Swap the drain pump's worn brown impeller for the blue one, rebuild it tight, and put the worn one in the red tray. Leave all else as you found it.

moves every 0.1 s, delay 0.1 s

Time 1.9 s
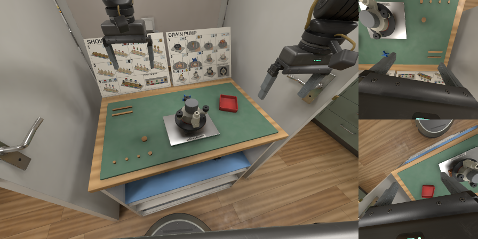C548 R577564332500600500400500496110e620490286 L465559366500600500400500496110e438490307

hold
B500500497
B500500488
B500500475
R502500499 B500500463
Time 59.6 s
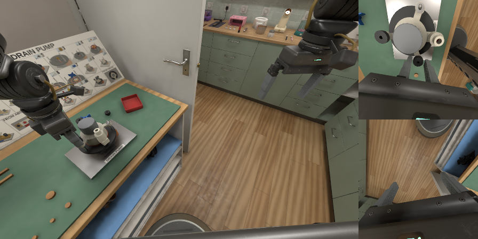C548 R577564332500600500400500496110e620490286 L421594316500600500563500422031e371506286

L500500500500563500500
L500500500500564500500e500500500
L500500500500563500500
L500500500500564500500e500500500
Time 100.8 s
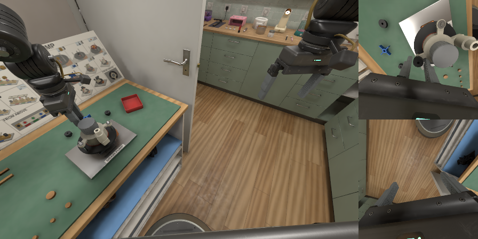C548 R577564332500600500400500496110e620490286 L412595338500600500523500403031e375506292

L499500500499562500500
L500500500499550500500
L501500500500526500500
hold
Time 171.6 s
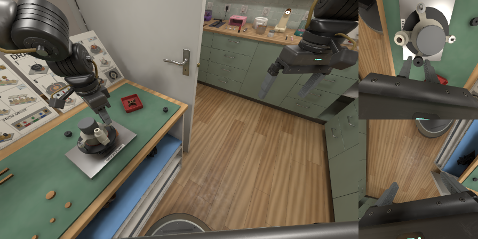C548 R577564332500600500400500496110e620490286 L436594339500600500420500561032e388507304

L500500500500462500500
hold
L500500500500497500500
hold
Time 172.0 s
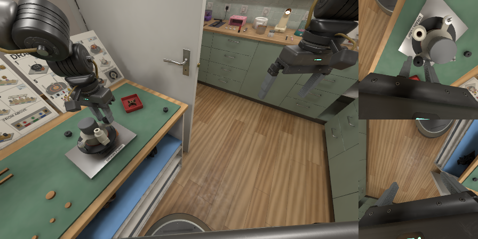C548 R577564332500600500400500496110e620490286 L436595338500600500402500520032e388509304

hold
L500500500500502500488
L500500500500508500500
L500500499500528500500
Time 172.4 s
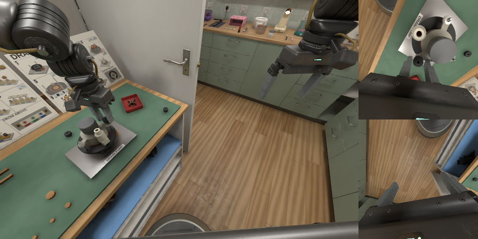C548 R577564332500600500400500496110e620490286 L436595339500600500402500521032e388509305

L500500499500549500500e501494497
L500499500500561500500
L500499500500564500500
L500499500500564500495e502494497
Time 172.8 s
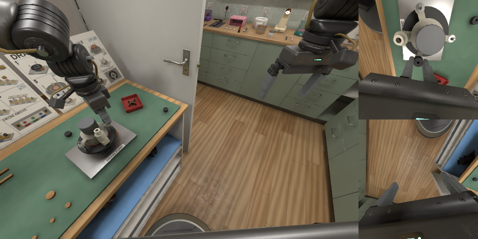C548 R577564332500600500400500496110e620490286 L436595339500600500437500578024e388507304

L500499500500564500500
L500499499500563500500
L500500499500563500500e503494497
L500500499500564500500
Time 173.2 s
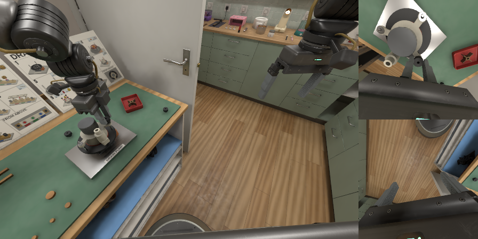C548 R577564332500600500400500496110e620490286 L436595338500600500523500597023e389505303

L500500499500563500500
L500500500500563500500e503494498
L500499500500563500500
L500499500500563500500
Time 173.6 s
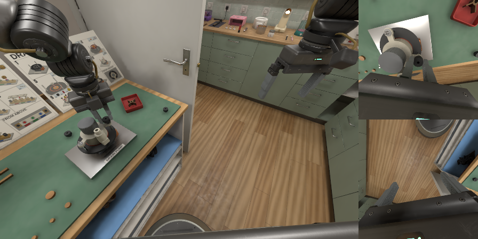C548 R577564332500600500400500496110e620490286 L436595339500600500590500543023e390503302

L500500499500564500500e498503501
L500500499500563500500
L500500499500563500500
L500499499500563500500
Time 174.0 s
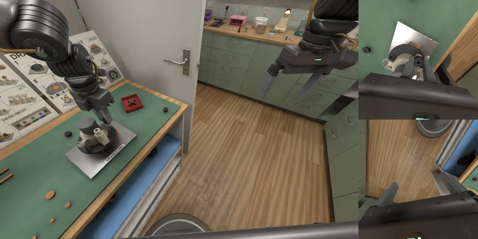C548 R577564332500600500400500496110e620490286 L436595338500600500590500456023e390503302

L500499500500563500500
L500499500500564500500e499502501
L500499500500563500500
L500499500500564500500
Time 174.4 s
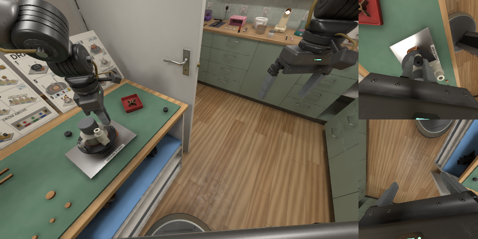C548 R577564332500600500400500496110e620490286 L436595338500600500522500402023e390503302

L500500499500564500500
L500500499500563500500e504494497
L500500499500559500500
L500500499500539500500
